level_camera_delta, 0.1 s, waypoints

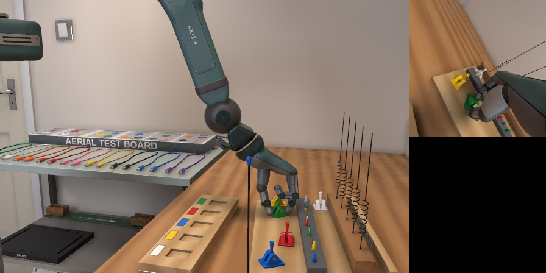R 157 317 815, 5 99 -15, 99 -3 15, 13, tips 15 27 125, 15 66 125, 6 44 73. Base. Camera 342, 0 19 98, 100 1 0

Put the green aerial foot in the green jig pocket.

R500500500504505500494t501504499i500497500m500500498 B501500500
